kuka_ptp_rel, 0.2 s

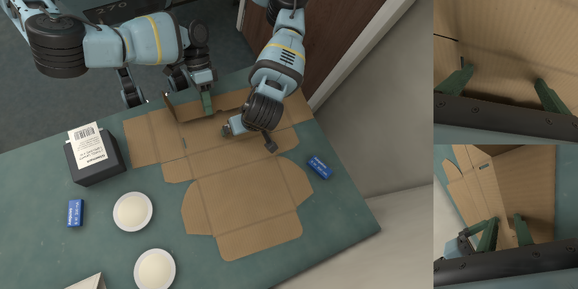R joints 139 -9 -110 100 -119 85 31, 498 96 44, 69 -7 -72, -71 9 -69, 29. L joints 124 24 -94 68 -79 97 -140, 583 174 17, -25 2 -97, -7 -100 0, 110. Torso joints 305. Base. Camera 820 -53 738, -28 18 -94, 41 91 5

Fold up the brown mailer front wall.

R: PTP_REL {A1 0.92, A2 0.60, A3 1.45, A4 1.17, A5 1.53, A6 0.62, A7 -0.53}
R: GRIP(30.4)
L: PTP_REL {A1 0.00, A2 0.02, A3 0.00, A4 0.09, A5 -0.01, A6 -0.01, A7 0.07}
L: GRIP(110.0)
